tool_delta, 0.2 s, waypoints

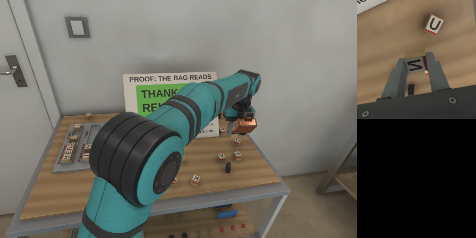R 258 525 697, 0 100 0, 100 0 6, 29. Camera 631, 3 56 83, 100 -5 0

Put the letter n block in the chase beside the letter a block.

R500381492501499426491
